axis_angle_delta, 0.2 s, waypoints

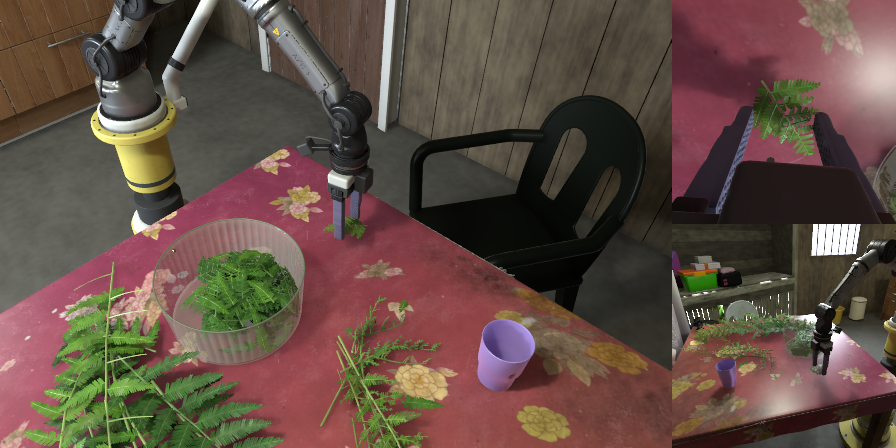R 505 124 54, 0 0 -100, 25 -97 0, 51. Camera 999 -436 768, -49 53 -69, 73 69 0

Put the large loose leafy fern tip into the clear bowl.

position: 0.0 0.0 0.2; rotation: 0.34 0.36 0.87 0.4; gripper: 4.7
